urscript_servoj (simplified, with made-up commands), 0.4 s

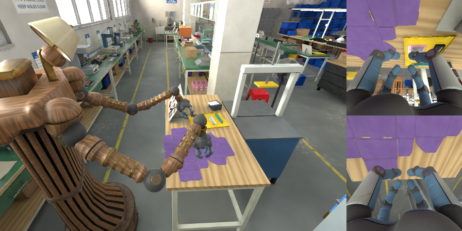R joints 44 63 -66 90 52 -104 92, 798 -312 177, 17 -4 -98, 49 -86 12, 29, tips 0 -24 179, 24 0 179, 0 24 179, -24 0 179. L joints 17 50 -36 79 27 -92 -37, 923 155 184, 45 -12 -88, -42 85 -33, 40, tips 0 30 179, 29 0 179, 0 -30 179, -29 0 179. Torso joints 346. Base. Camera 299 -991 1019, 32 78 -54, 93 -38 0
right: servoj([0.7614, 1.0918, -1.1560, 1.5633, 0.9157, -1.8079, 1.6090])
right: rq_move(217)
right: set_thumb([0.000, -0.024, 0.179])
right: set_index([0.024, 0.000, 0.179])
right: set_middle([0.000, 0.024, 0.179])
right: set_ring([-0.024, 0.000, 0.179])
left: servoj([0.3031, 0.8810, -0.6328, 1.3859, 0.4721, -1.5997, -0.6446])
left: rq_move(203)
left: set_thumb([0.000, 0.030, 0.179])
left: set_index([0.029, 0.000, 0.179])
left: set_middle([0.000, -0.030, 0.179])
left: set_ring([-0.029, 0.000, 0.179])
set_torso([0.346])
set_base([0.000, 0.000, 0.0000])

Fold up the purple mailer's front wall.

right: servoj([0.7603, 1.0970, -1.1504, 1.5665, 0.9208, -1.8161, 1.6111])
right: rq_move(216)
right: set_thumb([0.000, -0.025, 0.180])
right: set_index([0.025, 0.000, 0.179])
right: set_middle([0.000, 0.025, 0.179])
right: set_ring([-0.025, 0.000, 0.179])
left: servoj([0.3019, 0.8867, -0.6307, 1.3877, 0.4746, -1.6072, -0.6431])
left: set_thumb([0.000, 0.029, 0.178])
left: set_middle([0.000, -0.029, 0.179])
set_torso([0.303])
set_base([0.000, 0.000, 0.0002])
